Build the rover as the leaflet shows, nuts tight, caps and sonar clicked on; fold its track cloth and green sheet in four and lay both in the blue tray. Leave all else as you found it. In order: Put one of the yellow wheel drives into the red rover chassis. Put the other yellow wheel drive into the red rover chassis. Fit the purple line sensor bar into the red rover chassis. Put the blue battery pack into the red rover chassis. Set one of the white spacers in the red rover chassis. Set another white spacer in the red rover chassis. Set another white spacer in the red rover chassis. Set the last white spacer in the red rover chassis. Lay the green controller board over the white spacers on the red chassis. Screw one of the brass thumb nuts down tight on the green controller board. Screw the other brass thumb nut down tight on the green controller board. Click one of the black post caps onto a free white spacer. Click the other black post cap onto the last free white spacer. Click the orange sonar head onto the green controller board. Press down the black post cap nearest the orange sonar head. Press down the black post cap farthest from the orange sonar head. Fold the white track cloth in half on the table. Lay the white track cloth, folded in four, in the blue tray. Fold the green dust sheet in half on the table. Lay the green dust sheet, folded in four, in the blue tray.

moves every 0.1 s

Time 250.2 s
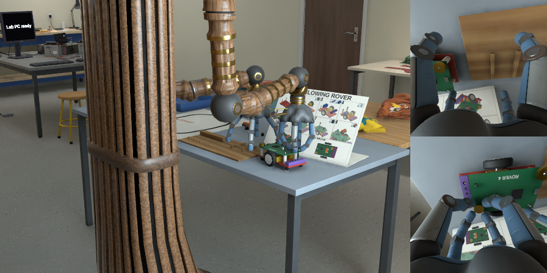C515 R589649753501600500521500598032t500476678i524500679m494528680r476500678e516591680 L550653792500600500402500520195t500610678i610500678m500390679r390500678e450590765

R497501500500454500500m505496498
R496501500500454501500m506495498
R498499499499454500500m503498500
R499499499499453500500m501500500
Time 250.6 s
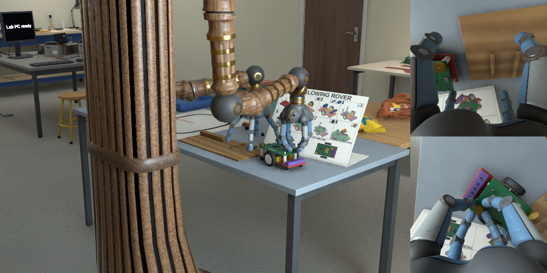C515 R589649754500600500451500587028t500476678i524500679m500524679r476500678e516591680 L550653792500600500402500520195t500610678i610500678m500390679r390500678e450590765

R499499499500453500500
R500499499500454500500m499501500
R499499500500454500500
R499499500500454500500
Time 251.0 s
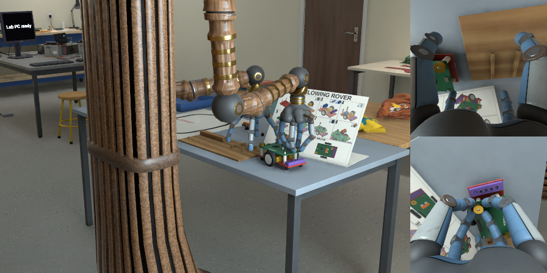C515 R589649753500600500406500533029t500476678i524500679m500524679r476500678e517591679 L550653792500600500402500520195t500610678i610500678m500390679r390500678e450590765

R499499499501454500500
R499499499501454500500
R498500500500454499500
R498500500500464499500
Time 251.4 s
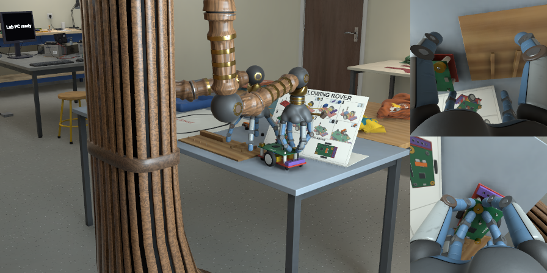C515 R589649754500600500406500465029t500476678i524500679m500524679r476500678e516591679 L550653792500600500402500520195t500610678i610500678m500390679r390500678e450590765

R499499499500483500500
hold
hold
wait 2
R499499500
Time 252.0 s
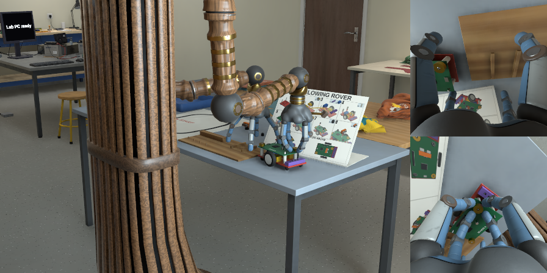C515 R589649753500600500409500458029t500476678i524500679m500524679r476500678e516591679 L550653792500600500402500520195t500610678i610500678m500390679r390500678e450590765

R499499501
hold
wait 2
Rt500504500i494500499m500495500r504500500
hold
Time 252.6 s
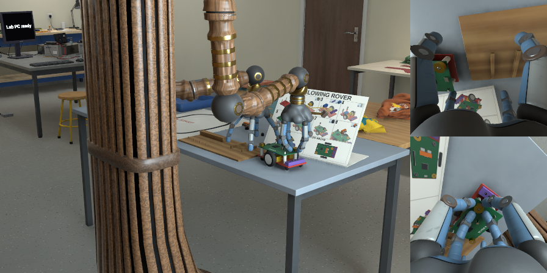C515 R589649754500600500409500458027t500477679i523500679m500524679r477500678e517591679 L550653792500600500402500520195t500610678i610500678m500390679r390500678e450590765

Rt500504501i494500500m500495500
Rt500504500i500500499m500495500r504500500
Rt500499500m500499500r504500501
R499500500t500502499i497500499m500498499r501500500
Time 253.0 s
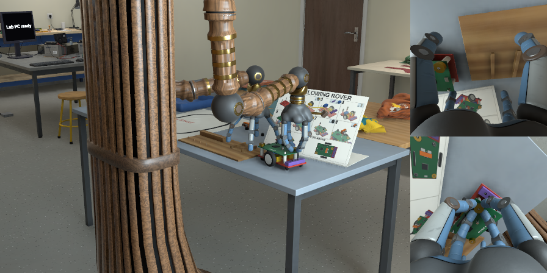C515 R589649754500600500409500458021t500479679i522500679m500520680r481500680e517591679 L550653792500600500402500520195t500610678i610500678m500390679r390500678e450590765

Rt500507497i489500496m500492495r506500496
Rt500511495i484500493m500486493r511500493
R499500500500511500500r511500493
R499499500500530500500m500486493
R499499500500542500500i485500492m500485492r512500493
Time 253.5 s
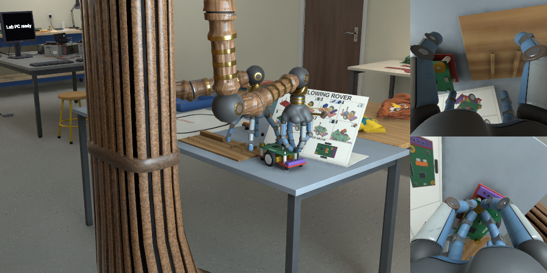C515 R589649754500600500402500478018t500481679i519500679m500519679r481500678e517591679 L550653792500600500402500520195t500610678i610500678m500390679r390500678e450590765

R499499500500546500500t500511494i483500491m501484491r514500492
R499499500500547499500t500512493i482500490m501482490r516500491
R499499500500547499500
R499499500500546500500m500482490
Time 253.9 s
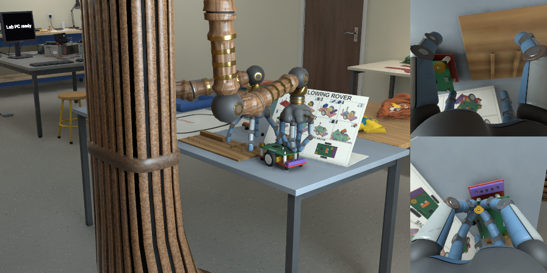C515 R589649754500600500412500548017t500481679i519500679m500519679r482500678e517591679 L550653792500600500402500520195t500610678i610500678m500390679r390500678e450590765

R499499500500546500500
R499499500500546500500
R498499500501546500500
R498499500501547500500
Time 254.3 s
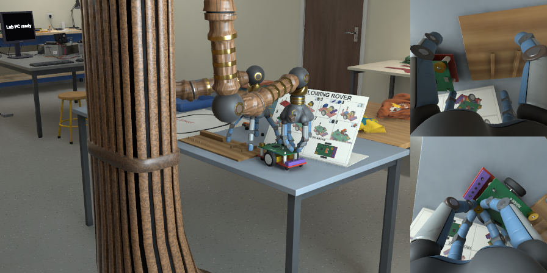C515 R589649754500600500465500594017t500481679i519500679m500518679r482500678e517591679 L550653792500600500402500520195t500610678i610500678m500390679r390500678e450590765

R499499500500547500500
R499499500500546500500
R498499500500546500500
R498499500500546500500
